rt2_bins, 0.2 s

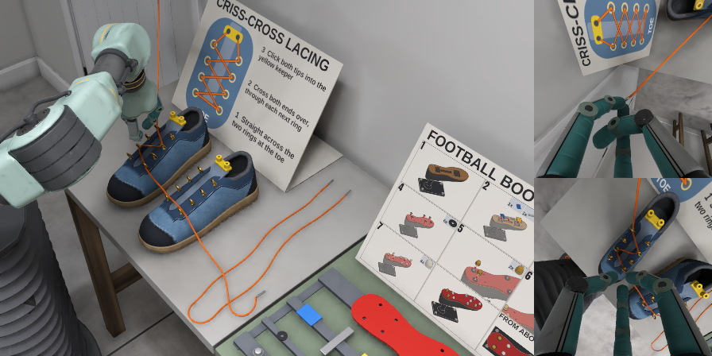R 472 64 182, 3 30 -95, 72 -67 -19, 13, tips 0 -17 146, 12 7 147, -12 6 147. L 562 299 357, 23 42 -88, -43 -76 -48, 10, tips 0 -28 100, 5 -2 144, -5 -3 144. Base. Camera 461 -954 1000, 18 69 -70, 97 -26 0

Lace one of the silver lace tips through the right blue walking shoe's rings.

0 131 138 132 122 110 162 232 128 128 128 128 128 128 128 128 128 116 139 115 118 139 123 217 128 128 128 128 128 128 128 128 128 128 128 128
